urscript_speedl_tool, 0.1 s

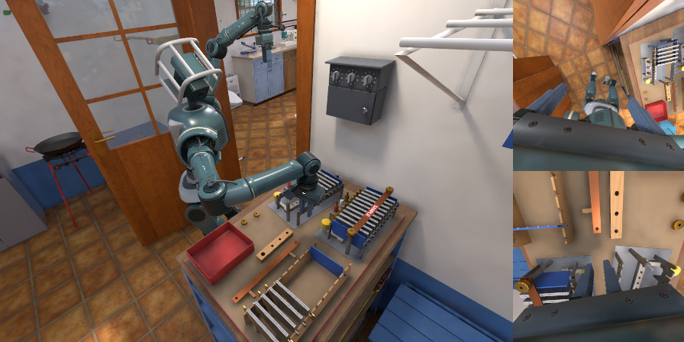R 122 632 633, 0 100 1, -79 -1 61, 19. L 29 235 1233, 0 100 0, 14 0 -99, 110. Base. Camera 1683, -5 57 82, 100 9 0

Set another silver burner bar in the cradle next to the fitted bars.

speedl(in_tool([0.196, -0.116, 0.024, 0.00, -0.03, 1.41]), a=5) # right
rq_move(211) # right
speedl(in_tool([0.000, 0.000, 0.000, 0.00, 0.00, 0.00]), a=5) # left
rq_move(0) # left
set_base([0.000, 0.000, 0.00])
